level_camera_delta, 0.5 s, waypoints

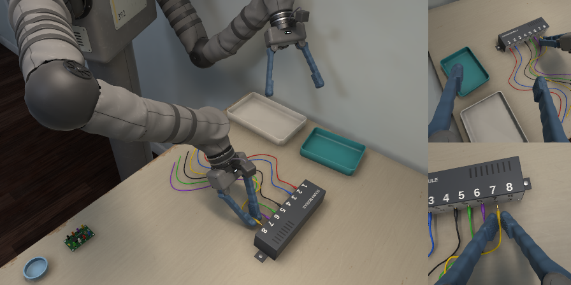R 92 697 472, 43 82 -37, -67 0 -75, 4. L 211 508 748, 18 73 -66, -98 5 -21, 124. Camera 718, 0 69 73, 100 0 0

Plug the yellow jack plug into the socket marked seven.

R504502498500500500496 L500500500
